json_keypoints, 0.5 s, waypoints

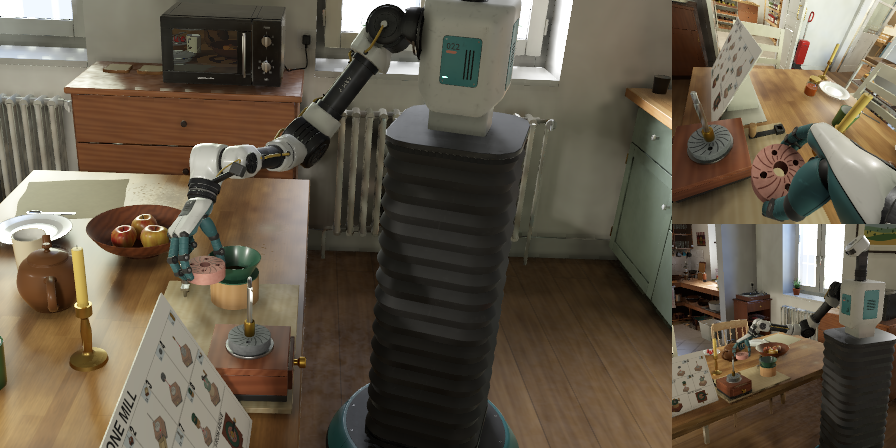R 563 -393 185, 13 37 -92, 93 -36 -1, 72, tips 14 3 125, 23 90 125, 6 90 125, -10 42 56, -22 41 51. Base. Camera 1764 262 902, -87 -28 -41, -32 95 4
{"arm": {"points": [547.1, -436.9, 295.1, 520.2, -376.2, 185.1, 606.2, -409.2, 184.4], "thumb": [14.1, 2.8, 124.8], "index": [23.4, 90.1, 125.4], "middle": [5.7, 89.7, 125.1], "ring": [-10.4, 41.8, 56.1], "little": [-21.8, 41.3, 51.3]}, "base": [0.0, 0.0, 0.000]}

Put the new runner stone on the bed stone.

{"arm": {"points": [602.7, -352.2, 369.3, 581.3, -293.6, 259.6, 654.4, -319.6, 258.9], "thumb": [17.6, 46.0, 117.5], "index": [21.9, 68.1, 124.4], "middle": [5.6, 68.9, 121.6], "ring": [-10.3, 43.7, 55.4], "little": [-21.5, 41.7, 50.9]}, "base": [-0.1, -0.2, 0.000]}
